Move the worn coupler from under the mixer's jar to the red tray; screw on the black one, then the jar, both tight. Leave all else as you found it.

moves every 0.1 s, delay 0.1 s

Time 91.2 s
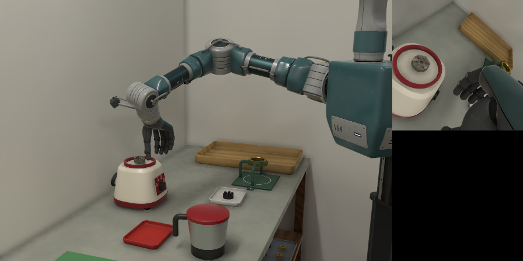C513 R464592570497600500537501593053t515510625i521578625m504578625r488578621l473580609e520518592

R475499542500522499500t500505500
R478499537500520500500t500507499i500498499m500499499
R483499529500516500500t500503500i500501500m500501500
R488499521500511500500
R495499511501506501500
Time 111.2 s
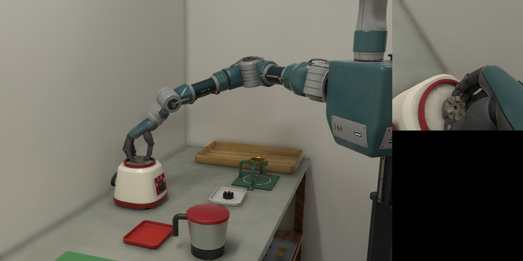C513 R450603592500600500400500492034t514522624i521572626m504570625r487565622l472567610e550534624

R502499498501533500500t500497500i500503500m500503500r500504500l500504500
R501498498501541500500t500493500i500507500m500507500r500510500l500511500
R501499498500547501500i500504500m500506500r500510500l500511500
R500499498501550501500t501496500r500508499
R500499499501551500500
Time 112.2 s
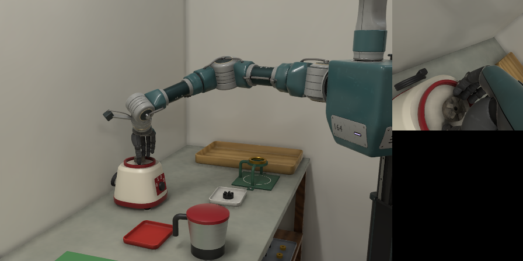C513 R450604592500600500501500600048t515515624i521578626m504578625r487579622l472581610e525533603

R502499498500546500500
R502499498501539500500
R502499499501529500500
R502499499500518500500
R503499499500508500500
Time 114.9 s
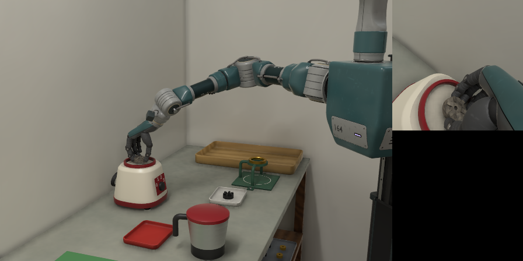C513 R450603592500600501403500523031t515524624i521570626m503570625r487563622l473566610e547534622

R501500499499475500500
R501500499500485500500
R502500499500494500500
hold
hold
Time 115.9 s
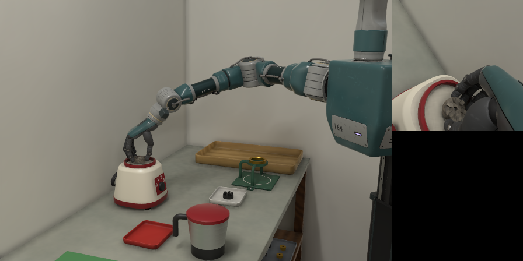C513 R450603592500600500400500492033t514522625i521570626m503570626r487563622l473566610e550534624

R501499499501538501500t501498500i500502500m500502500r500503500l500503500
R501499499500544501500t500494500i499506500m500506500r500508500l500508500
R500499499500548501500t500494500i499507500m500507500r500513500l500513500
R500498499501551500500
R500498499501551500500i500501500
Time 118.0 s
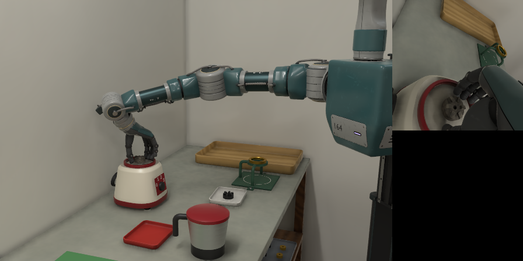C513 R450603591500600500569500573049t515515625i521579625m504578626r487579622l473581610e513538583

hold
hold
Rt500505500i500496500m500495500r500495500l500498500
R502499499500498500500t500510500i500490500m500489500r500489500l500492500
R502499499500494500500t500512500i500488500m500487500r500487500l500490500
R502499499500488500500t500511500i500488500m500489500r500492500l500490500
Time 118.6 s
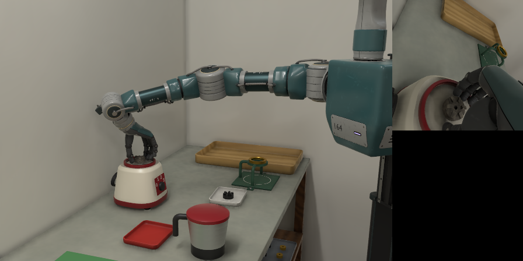C513 R450603592500600500568500574039t515519625i521574625m504573626r487573622l473578610e513538583

R501499499500479500500t500501500i500499500m500499499
R501499499500466500500t500507498i500498499m500499498
R501500499500456500500t501514496i500495498m500498498
R501499500499452499500t501514496i500492498m500495498
R501499500499451499500t502516496i500490498m500492498r500499500l500498500
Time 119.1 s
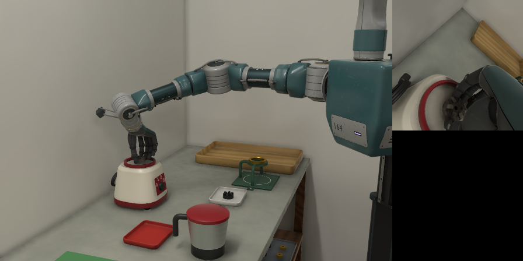C513 R450603592500600500524499597032t515524624i521571626m504570626r487565622l473568610e519534595

R501499500499450500500r500497500l500497499
R501499500499450500500
R501499500500450500500m501494498
R501499499499450500500
R501499499499450500500
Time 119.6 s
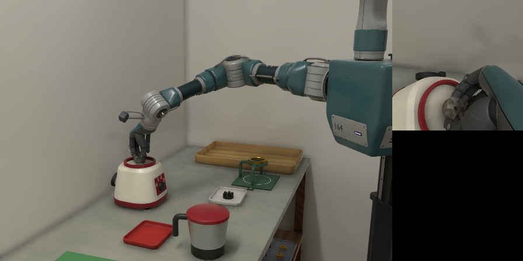C513 R450603592501600501436500577030t515524624i521570625m504568626r487563622l473565609e535532614

R500499500499452500500
R501499500499456500500
R501499500499462500500
R501499500500471500500
R500499500500480500500
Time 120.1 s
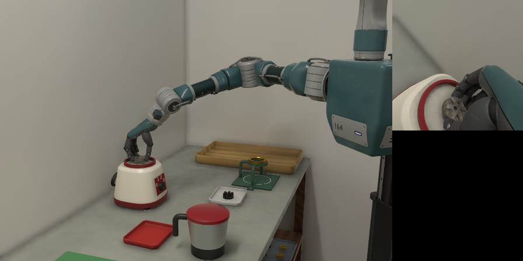C513 R450603592501600501400500503030t516524624i521570625m504568625r487563622l473565609e548534623

R500499499499490500500
hold
R501499499500500500500t499517496m500496499
hold
Rt499512497i500494499m500497499
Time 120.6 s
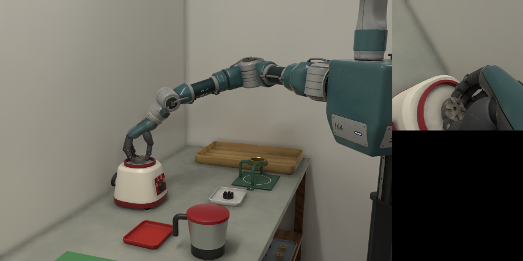C513 R450603592500600501401500484030t516523625i521569625m504568625r487563622l473565609e549535624

R501499500500502500500t500503500i500498500m500499500
R501499500500506500500t501499500i500501500m500501500r500501500l500501500
R501500499500512500500t501499500i500502500r500502500l500502500
R502500499501518499500t500499500i500502500m500502500r500503500l500503500
R502500498501529499500t501499500i500503500m500503500r500503500l500503500
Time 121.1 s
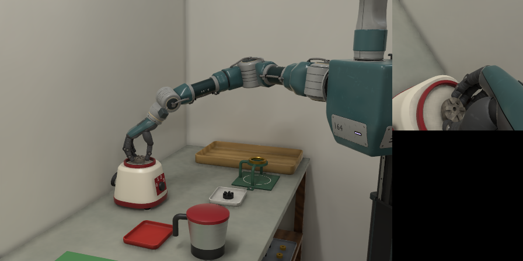C513 R449603592500600501400500493034t516520625i521571625m504569626r487563622l473566609e549535624

R501499498501539501500t500495500i500506500m500507500r500508500l500508500
R501499499501545501500t500494500i500507500m500508500r500513500l500512500
R501499499501549501500t499496500i500504500r500510500l500510500
R501499499501551501500r500507499l500506500
R501499499501551500500
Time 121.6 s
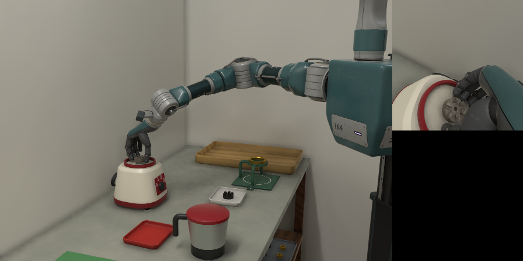C513 R450603592500600500420500560048t516515625i521578626m504577626r487577622l472579609e540534618

R502499499501551500500r500501500
R503500499501551500500
R502499499501551500500
R502499499501550500500e468496458
R502499498500547500500
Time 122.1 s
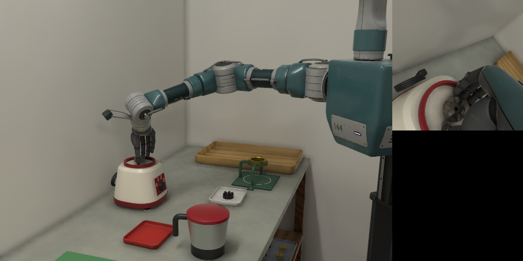C513 R450603592500600500503500600049t515515625i521578626m504578626r487579622l472581609e523537601

R502497498500543501500
R504500499500534500500
R503499499500523500500
R502499499500512500500
hold
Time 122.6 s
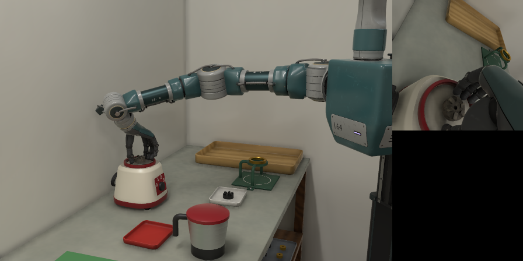C513 R450603592500600500567500575049t515515625i521578626m504578626r487579622l472581609e514538584

hold
hold
R502499499501499500500t500506500i500495500m500494500r500495500l500494500
R502499499501497500500t500512500i500489500m500489500r500489500l500488500
R502499499500493500500t500513500i500487500m500487500r500488500l500487500
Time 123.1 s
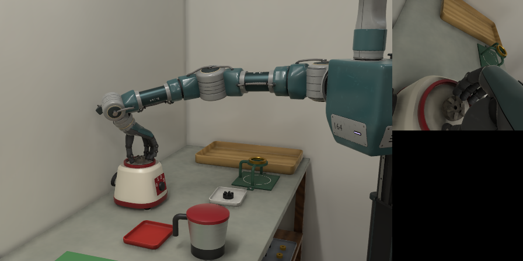C513 R450603592500600500568500573042t515518625i521575626m504575626r487576622l472577609e513539583

R502499500499487500500t500512500i500497500m500494500r500489500l500493500
R501499499499478500500t500503499i499497499m500499499r500495500l500496500
R501499499500466499500t500509497i499494498m500498498
R501499500500456499500t501514495i499489497m500495497
R501499500499451500500t501516495i500489497
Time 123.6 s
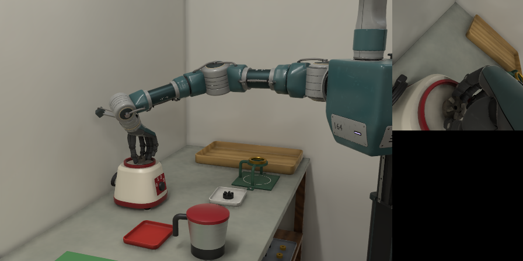C513 R450603592501600500532500595031t515524625i521571626m504569626r487564622l472566609e517536591

R502498500499450500500t501516496i500489498m501494499r500499500l500499500
R501498500499450499500m501495499
R501499499499450499500
R501499499499450500500
R501499499499449500500
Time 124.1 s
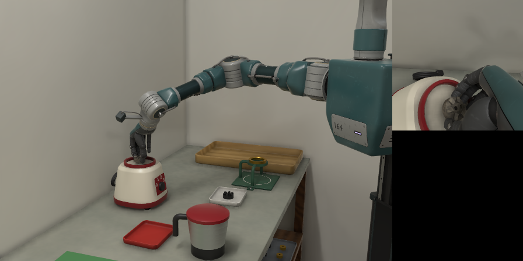C513 R450603592501600500442501581030t515524624i521570626m504568626r487563622l472565609e532533611

R501499500499449499500
R501499500499452500500
R501499500499456500500
R501499500499463500500
R501499500499472499500
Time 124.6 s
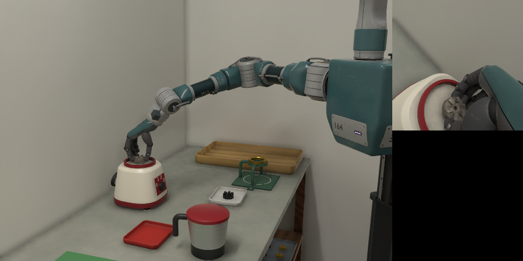C513 R450603592501600502400501506030t515524624i521570626m504568625r487563622l472565609e547534623

R501499500499482499500
R501499500499491500500
hold
hold
R501499499500503500500t501515497i499492498m500497499
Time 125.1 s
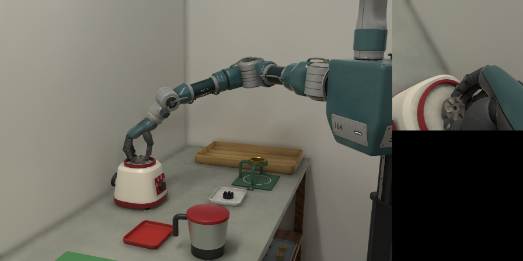C513 R450603592500600501402501483030t516524624i521570626m504568625r487563622l472565609e549535624

R501499499500505500500t500506499i500497500m500499500
R502499499500510499500t501500500i500501500m500501500
R502499499501517499500t500499500i500501500r500501500l500501500
R502500499501528500500t500499500i500502500m500502500r500503500l500503500
R502499499501536501500t500498500i500502500m500502500r500504500l500504500
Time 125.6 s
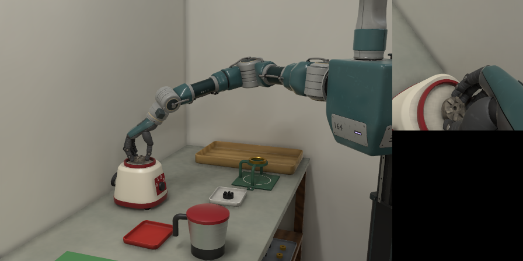C513 R450603593501600501400501504034t515521625i522572626m504569626r487564622l472566609e549534623

R501499498501543501500t500496500i500504500m500505500r500506500l500506500
R501499498501548500500t500493500i500506500m500508500r500513500l500512500
R501499498501550500500t500495500r500510500
R501499499501550501500r500508500l500507500
R502499499501550501500
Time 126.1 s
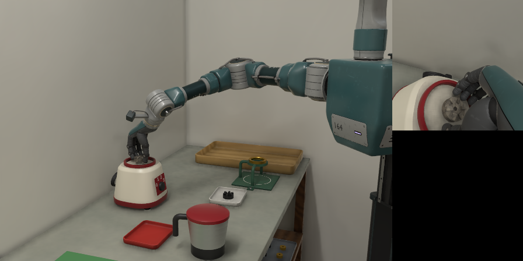C513 R450603592501600500437501577048t515515625i522578626m504578626r487577622l472579609e538535616

R502499499501551500500
R502500499501551499500
R502499498501550500500
R502499498501548500500e471499459
R502499499501544500500
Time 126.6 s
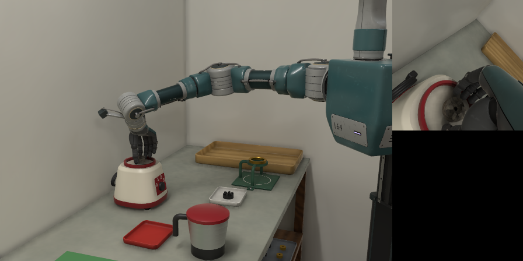C513 R450603592500600500525500597048t515515625i522578626m504578626r487579622l472580609e522538598

R501496499501535500500
R503499499500525500500
R503500499500514500500
R503500499500505500500
R502499499
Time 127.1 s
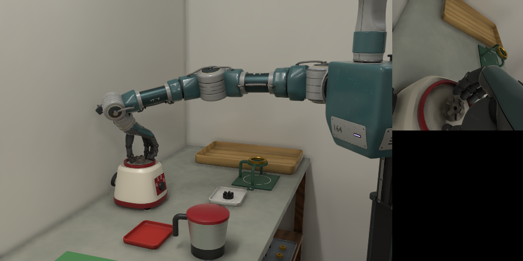C513 R450603592500600500568500573048t515515625i522578626m504578626r487579622l472580609e514539584

hold
Rt500503500i499498500m500498500r500498500l501499500
R502499499500498500500t500509500i499492500m500493500r500493500l501493500
R502499499500496500500t500514500i500487500m500487500r500487500l500488500
R502499500500492500500t500512500i500486500m500487500r500487500l500488500
R502499500500486500500t500502499i500497499m500500499r500494499l500495500
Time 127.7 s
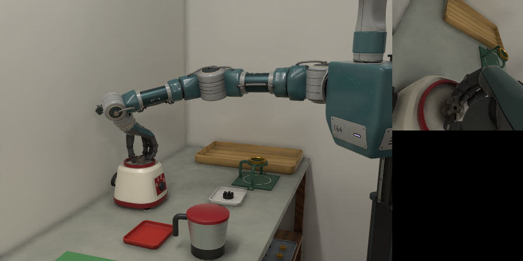C513 R450603592501600500565500576032t515523625i521571626m504569626r487569622l472571609e514539584

R501499500500474500500t501509497i500495497m500502498l500499500
R501500499500462500500t501516495i500493497m501501498
R502499500500454500500t501516496i500491498m500498499
R502498501499451500500i499490498m500496499r500499500l500499500
R501498501499450500500i499489498
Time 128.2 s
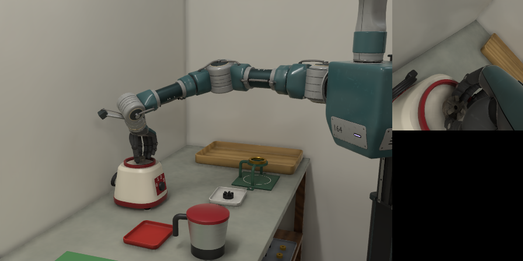C513 R450603592500600501506499600031t515525624i521571625m504570625r487566621l472568609e521535597

R501499500500450500500
R501499500500450500500i500490498e532497531
R501499500499450500500
R501499500499450500500
R501499501499451500500
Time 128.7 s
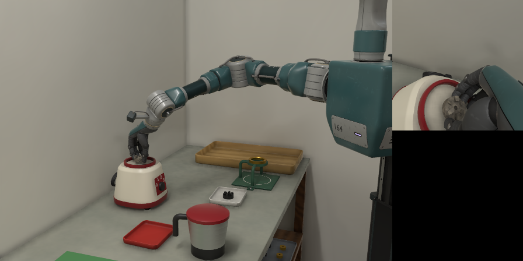C513 R450603592500600501423500564031t515524624i521570626m504569625r487565621l472567609e538533616

R501499501499454500500
R501499500499458500500
R501499500500466500500
R501499501500475500500
R501499501499484500500
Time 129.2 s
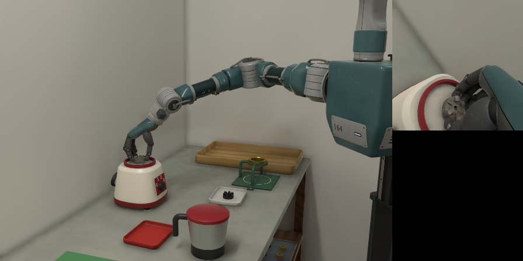C513 R450603592500600501400500493031t515524624i521570626m504569624r487565621l472567609e549535624

hold
R501499500
R501499500500500500500
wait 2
R501499499500502500500t500508499i500495499m500499500
R501499499500505500500t499500500i500499500m500501500
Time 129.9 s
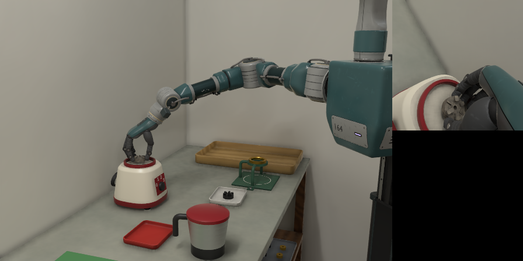C513 R450603593499600500401499484031t516524624i521570626m504569624r487565621l472567609e550535624

R501499499500510500500t500499500i500501500r500501500l500501500
R502499499500517500500t500499500i500502500m500502500r500502500l500502500
R502500499501528500500t501499500i500503500m500502500r500503500l500503500
R501499498501536500500t501498500i500503500m500503500r500504500l500504500e486496491
R501499498501542500500t500494500i500507500m500507501r500511500l500511500
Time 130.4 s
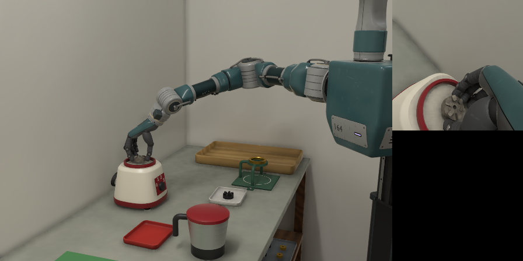C513 R450603593500600500402500518036t516521625i521574626m504572625r487567621l472569609e549535623

R501499498501547501500i500505500r500511500l500511500
R501499498501550501500
R500499499501551500500
R501499498500551500500
R502499498501550500500
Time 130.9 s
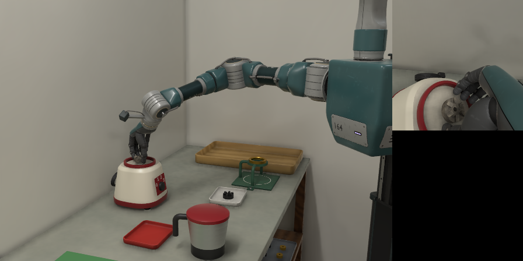C513 R450603592500600500452500588048t515516625i521579626m504578626r487579621l472581609e534534613

R502499498501550500500
R502499498500550500500i500499500
R502499498500548500500e471501459
R502499498500544500500
R501497498500535500500
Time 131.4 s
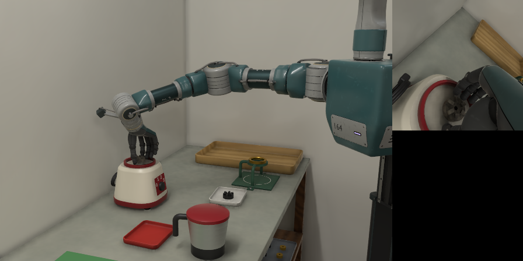C513 R450603592500600500541500591048t515515625i521578626m504578626r487579621l472581609e519536594

R503500499500525499500
R503499500500514500500
R502499499
R502499499
hold
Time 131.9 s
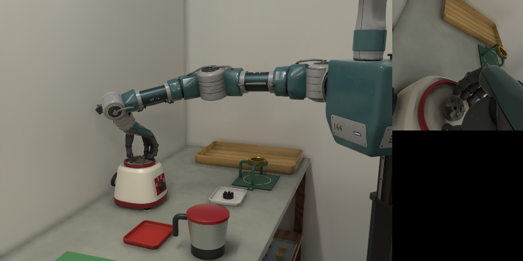C513 R450603592500600500568500574048t515515625i521578626m504578626r487579621l472581609e514539584

Rt500502500i500498500m500498500r500499500l500499500
R502499499500499500500t500507500i500492500m500493500r500494500l500494500
R502499499500497500500t500512500i500487500m500488500r500488500l500488500
R502499500500491500500t500512500i500487500m500487500r500488500l500489500
R501499499500485500500t500510500i500499499m500494500r500490500l500490500
R501499499500474500500t500504499i499494498m501499499
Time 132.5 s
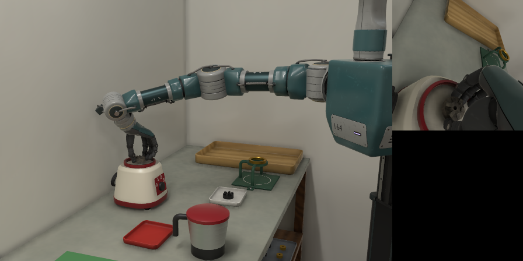C513 R450603592500600500563500578031t515523625i522571627m504568626r487568621l472570609e514538585

R501499499500462500500t500510497i499491498m501498498r500497500
R501499500500455500500t501514495i499487497m501495497
R501499500499452499500t501516496
R501499499499450499500t502516496
R501499499500450500500
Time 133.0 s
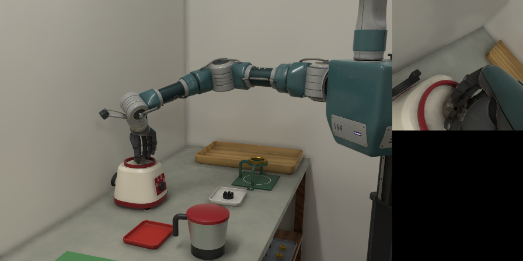C513 R450603592501600500497500600030t515524624i521570626m504568625r487562621l472564609e524534601

R501499499500451500500
R501499499499451499500m500496499
R501499500499450499500
R502499500499450500500
R502499500499453500500
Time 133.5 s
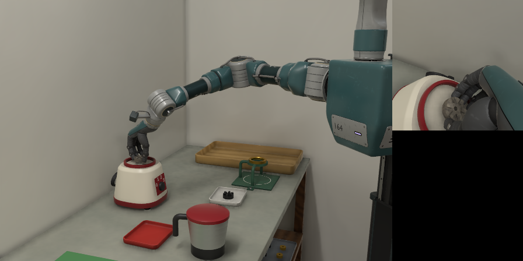C513 R450603592501600501418500557030t515523624i521569626m504568625r487562621l472564609e541533618

R501499500499458500500
R501499500499466500500
R501499500499475500500
R501499500499485500500
R501499500500494500500
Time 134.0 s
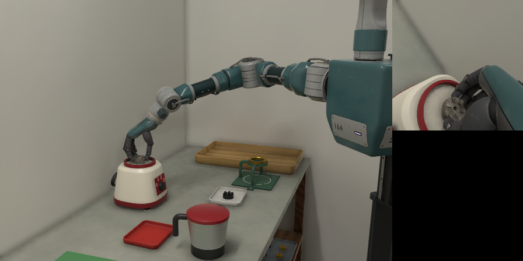C513 R450603592500600501401500489030t516523624i521570626m504568625r487562621l472564609e549535624

hold
hold
R501499499500502500500t499511497i500492498m500498499
R501499499500505500500t500503500i500498500m500499500
R502499499500511499500t500499500i500501500m500501500r500501500l500501500
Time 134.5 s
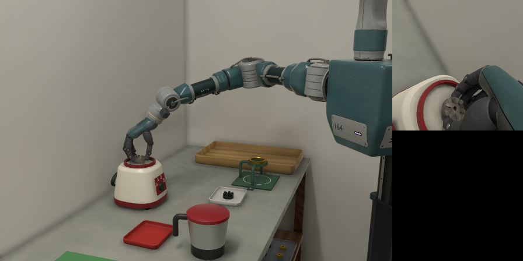C513 R450603592499600501401500485031t517523624i521569626m503567625r487562621l472564609e550535624

R502499499500517499500i500502500m500502500r500502500l500502500
R502500499500527500500t501499500i500502500m500502500r500503500l500503500
R502500499500536501500t501498500i500502500m500503500r500503500l500503500
R501499498501543501500t500495500i499505500m500507500r500508500l500508500
R501499498501547500500t499494500i500506500m500508500r500513500l500513500
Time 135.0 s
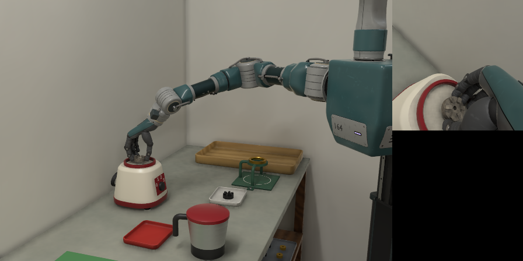C513 R450603592500600500403500525036t517521625i521572626m503570625r487565621l472567609e547535622

R500499498501549500500l500512500
R501499499501550500500t499498500
R502500499501551500500m501501500l501502500
R502500499501551500500
R502500499501550500500
